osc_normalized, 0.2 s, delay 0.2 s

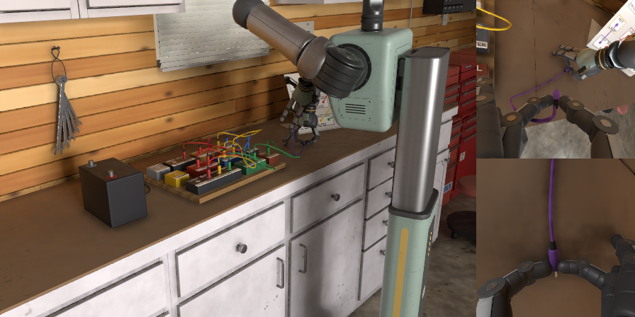R 429 -435 11, 11 4 -99, 92 36 12, 5, tips 0 -13 128, 23 79 144, 0 10 129, -23 86 142. L 363 -236 213, 34 -54 -77, -35 -83 43, 5, tips 0 13 144, 23 -88 141, 0 -10 147, -23 -84 143. Base. Camera -320 1440 658, 47 -82 -33, -87 -49 -2

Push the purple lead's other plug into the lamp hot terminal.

[0.052, 0.137, 0.205, 0.184, -0.043, 0.000, 1.00, 0.000, 0.000, 0.000, 0.000, 0.000, 0.000, 0.000, 0.000, 0.000, 0.000, 0.000, 0.000, 0.125, 0.325, -0.019, 0.090, 0.131, 0.434, 1.00, 0.000, 0.000, 0.000, 0.000, 0.000, 0.000, 0.000, 0.000, 0.000, 0.000, 0.000, 0.000, 0.000, 0.000, 0.000]
